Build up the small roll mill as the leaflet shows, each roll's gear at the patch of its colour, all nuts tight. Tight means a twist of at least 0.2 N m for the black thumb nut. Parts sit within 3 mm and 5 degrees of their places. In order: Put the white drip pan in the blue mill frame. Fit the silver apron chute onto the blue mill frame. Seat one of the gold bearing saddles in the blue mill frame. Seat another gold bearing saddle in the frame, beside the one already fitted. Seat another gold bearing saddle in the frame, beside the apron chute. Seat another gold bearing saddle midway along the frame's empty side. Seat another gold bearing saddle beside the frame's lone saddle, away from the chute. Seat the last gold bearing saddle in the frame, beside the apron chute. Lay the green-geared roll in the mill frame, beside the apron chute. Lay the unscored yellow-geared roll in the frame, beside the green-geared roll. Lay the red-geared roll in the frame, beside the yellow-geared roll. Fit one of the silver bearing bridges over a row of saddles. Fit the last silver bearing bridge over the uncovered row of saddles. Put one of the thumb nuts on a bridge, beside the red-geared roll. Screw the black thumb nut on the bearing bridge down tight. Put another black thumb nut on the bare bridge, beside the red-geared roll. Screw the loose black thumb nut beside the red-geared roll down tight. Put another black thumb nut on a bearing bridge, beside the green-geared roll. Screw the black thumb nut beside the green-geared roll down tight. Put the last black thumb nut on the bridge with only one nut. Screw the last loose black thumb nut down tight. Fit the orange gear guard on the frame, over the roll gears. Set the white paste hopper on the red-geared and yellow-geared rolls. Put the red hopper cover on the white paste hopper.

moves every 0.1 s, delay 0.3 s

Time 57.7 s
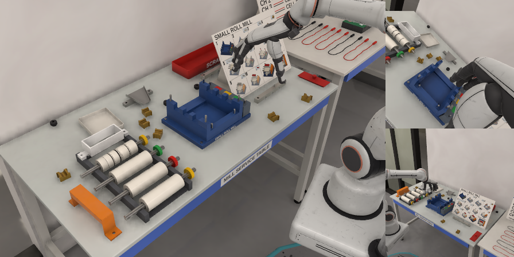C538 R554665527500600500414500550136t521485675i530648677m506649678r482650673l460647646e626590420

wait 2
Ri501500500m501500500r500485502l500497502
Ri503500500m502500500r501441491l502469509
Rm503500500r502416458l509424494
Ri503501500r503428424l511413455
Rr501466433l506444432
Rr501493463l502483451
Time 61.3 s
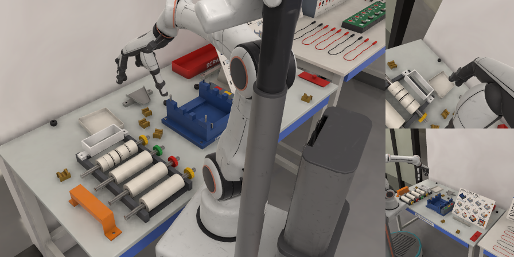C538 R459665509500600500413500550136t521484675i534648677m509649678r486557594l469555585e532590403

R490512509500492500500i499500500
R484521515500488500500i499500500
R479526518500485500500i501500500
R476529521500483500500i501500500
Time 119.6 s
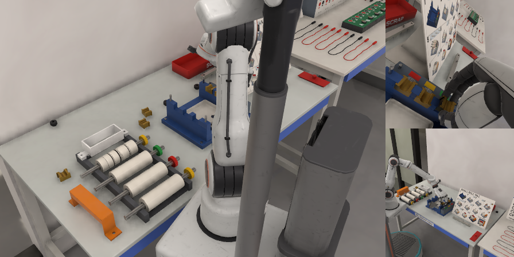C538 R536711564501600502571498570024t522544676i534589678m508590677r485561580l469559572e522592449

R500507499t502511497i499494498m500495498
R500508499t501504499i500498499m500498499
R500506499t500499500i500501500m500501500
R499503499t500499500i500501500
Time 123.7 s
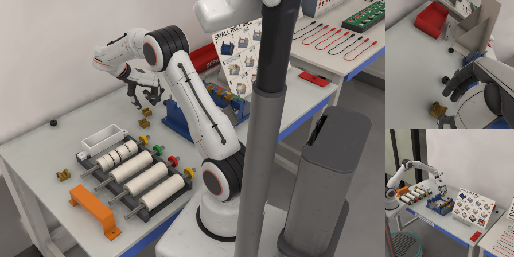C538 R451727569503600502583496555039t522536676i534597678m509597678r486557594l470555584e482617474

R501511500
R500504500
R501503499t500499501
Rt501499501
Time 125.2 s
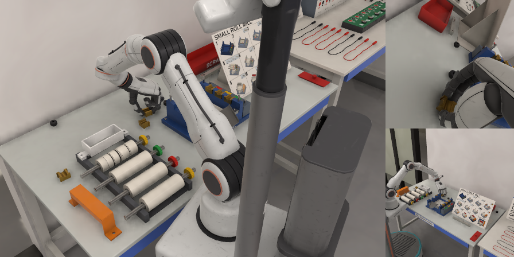C538 R451735569503600502583497556025t522545675i533591677m509591677r486557589l470556579e481620476

R501482499r499501496l500501497
R502468498t501513496m500493498r499501496l500501497
R505458496500499500500t501514496i499492498m499492497
R512454492500498500500
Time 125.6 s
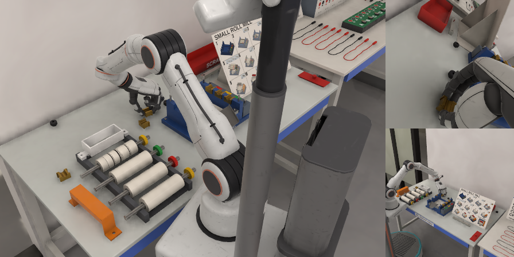C538 R452733569503600502583496556024t522545675i533591678m509591677r486558584l470558575e482618475

R517453489500498500500r500502498l500501499
R520454487500498500500
R521456485500497500500
R523466483499497499500
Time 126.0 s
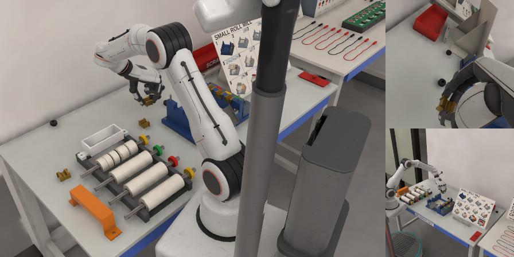C538 R455716567503600502582496557024t522545675i533590678m508590677r486558581l469559573e489608467

R527475481499497499500
R534486478500496499500
R541494474500495500500
R542502472499495500500
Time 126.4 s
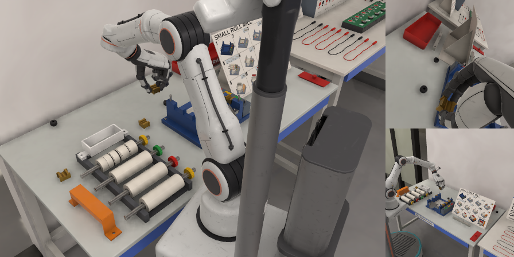C538 R464700560503600502579496561024t522545675i533590678m508590677r486560579l469560572e499598456

R540507473499495500500
R536512475500496499500
R530515479500497499500
R521515485500498499500
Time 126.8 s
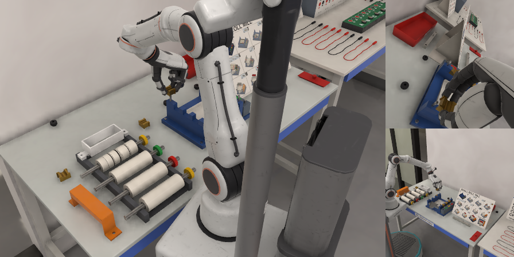C538 R481699549502600502574497567024t522545675i533590678m508590677r486560579l469560572e511590442

R513511491500498499500
R506505496
hold
R500499500
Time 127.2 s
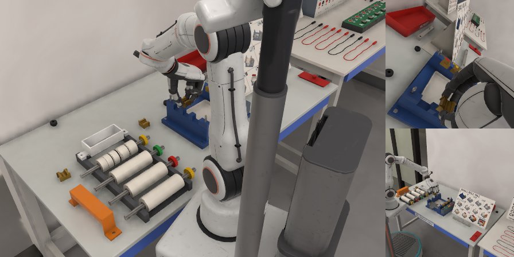C538 R493705542502600503571496571024t522545675i533590678m508590677r486560579l469560572e516589435

hold
hold
hold
R500506499
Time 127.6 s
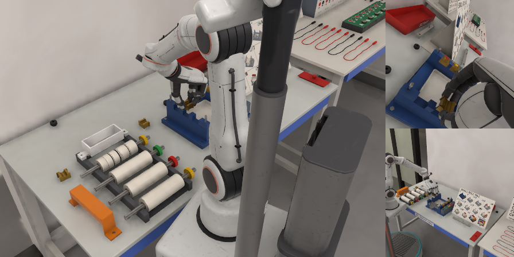C538 R494706541503600503570496571024t522545675i533590678m508590677r486560579l469560572e516589435

R500513499
R500514499
R501509499
R501503499501499500500
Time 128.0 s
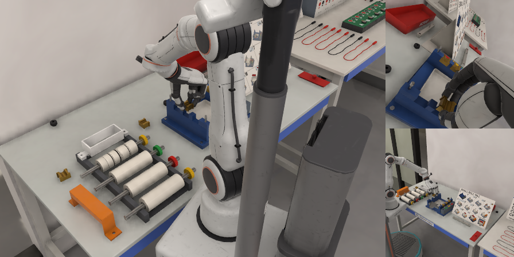C538 R494709541503600503570496571024t522545675i533590678m508590677r486560579l469560572e515589437

hold
R500499499
hold
R500500500
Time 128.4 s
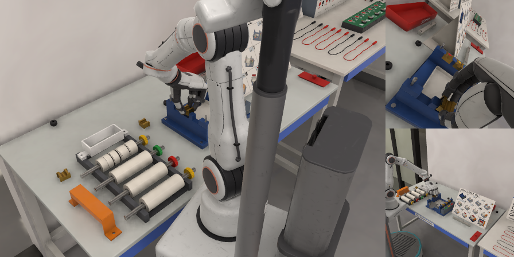C538 R494712541503600503570496572024t522545675i533590678m508590677r486560579l469560572e515589438

R500503500
R500506500t501510497i499494498m500495498r500501500
R500508499t500504499i500498499m500498499
R500507499t500499500i500501500m500501500r500499500
Rt500499500i500501500m500501500r500499500
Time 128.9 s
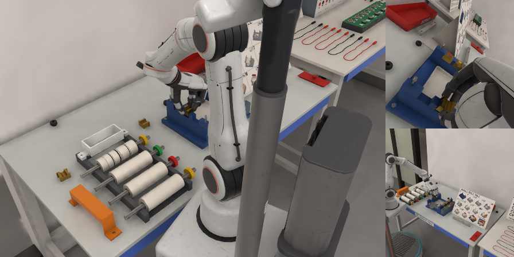C538 R494713541503600503570496572024t522545675i533590678m508590677r486560579l469560572e514590439

Rt500498500i500502500m500502500
Rt500498500i500502500m500502500
Ri500502500
R501498500t500498500r500500502l500499502
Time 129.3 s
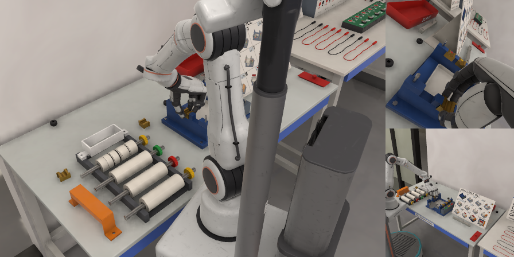C538 R494715541503600503570496572027t521543676i533592678m509592678r486559580l469559572e513590440

R501490500t500497500m500501500r500497504
R499480500t500495501i500503500m500503500r500498508l501497507
R493471501l501498504
R485469503500501500500t500497501r500500504l501498508
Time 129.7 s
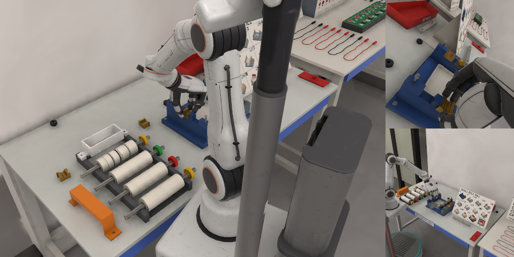C538 R494714541503600503570496571032t521541676i533594678m509594678r486559582l469559574e514590439

R471472506499502500500t500498500m500501500r500500503
R459479508499503500500r500500503l501499506
R450488511499503500500r500500503
R448497511499502500500r500500503
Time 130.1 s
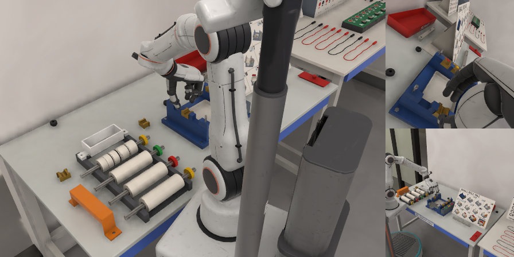C538 R487701542503600504571496570039t521537677i533597678m509597678r486557588l469556582e514589436

R448508511499502500500r500500503
R453518510499502501500
R462531508500502501500
R472541506
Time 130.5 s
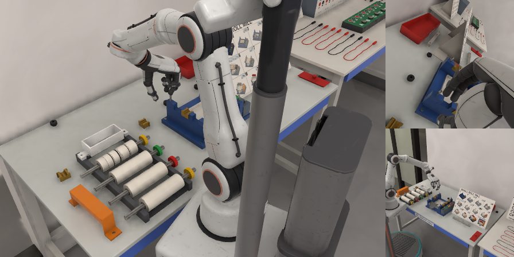C538 R465699547504600502574495567040t521536676i533597678m509597678r486557592l470555585e503594447

R482543504
R490539502500500502500
R496530500
R500521499
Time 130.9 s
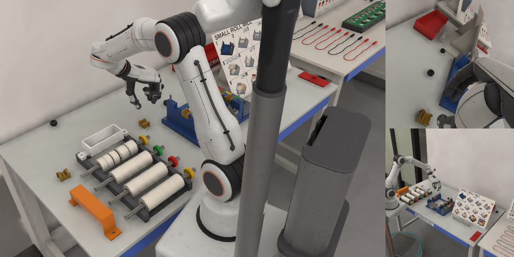C538 R452715550504600502575495566040t521536676i533597678m509597678r486557593l470555585e490602457

R501511499
hold
hold
hold
